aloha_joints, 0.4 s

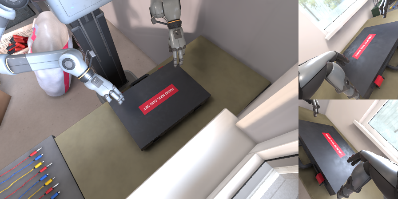R joints -5 63 -46 140 2 -57 55, 389 -150 136, 4 1 -100, 94 32 4, 90, tips 16 -6 123, 28 100 125, 6 100 125, -13 40 67. L joints -21 48 -19 137 23 -54 17, 413 215 136, 6 -3 -100, -91 41 -7, 90, tips 17 7 123, 28 -100 125, 6 -100 125, -13 -40 67. Torso joints 722. Base. Camera 793 -200 758, -39 24 -89, 63 77 -7
[-0.370, 0.834, -0.336, 2.392, 0.400, -0.948, 0.295, 0.94, 0.017, 0.007, 0.123, 0.028, -0.100, 0.125, 0.006, -0.100, 0.125, -0.013, -0.040, 0.067, -0.087, 1.104, -0.810, 2.444, 0.043, -1.001, 0.952, 0.93, 0.016, -0.006, 0.123, 0.028, 0.100, 0.125, 0.006, 0.100, 0.125, -0.013, 0.040, 0.067, 0.722, 0.000, 0.000, 0.000]

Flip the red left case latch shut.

done
